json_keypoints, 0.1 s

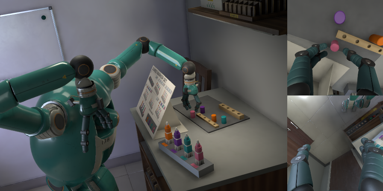R 307 -315 346, 0 0 -100, 0 100 0, 126, tips 0 -75 146, 12 74 147, -12 74 147. L 395 487 67, -1 1 -100, 89 -46 -1, 39, tips 0 29 146, 12 -28 147, -12 -28 146. Base. Camera 861 -1082 832, -40 84 -37, 92 37 -14
{"right": {"points": [306.3, -314.9, 466.1, 306.7, -387.7, 345.9, 306.6, -241.6, 346.3], "thumb": [0.0, -74.9, 145.6], "index": [11.5, 73.6, 146.7], "middle": [-11.5, 73.6, 146.7]}, "left": {"points": [395.8, 486.1, 187.1, 421.1, 473.2, 66.8, 368.6, 500.6, 67.4], "thumb": [0.0, 28.6, 145.5], "index": [11.5, -27.8, 146.8], "middle": [-11.5, -27.6, 146.4]}, "base": [0.0, 0.0, 0.000]}

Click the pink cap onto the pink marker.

{"right": {"points": [306.5, -314.8, 466.0, 306.9, -387.5, 345.8, 306.8, -241.4, 346.2]}, "left": {"points": [395.8, 486.1, 169.1, 414.3, 476.7, 48.8, 375.3, 497.1, 49.3], "thumb": [0.0, 22.6, 144.5], "index": [11.5, -22.8, 145.8], "middle": [-11.5, -23.6, 145.4]}, "base": [-0.1, 0.1, 0.000]}
